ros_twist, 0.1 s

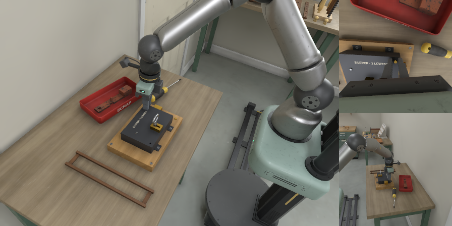R 535 216 78, 0 0 -100, 15 -99 0, 14. Camera 268 756 665, 22 -66 -72, -90 -43 12

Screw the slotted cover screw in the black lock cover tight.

twist: {linear: {x: 0.001, y: -0.001, z: 0.000}, angular: {x: 0.04, y: 0.07, z: 0.05}}
gripper: {position: 0.000}
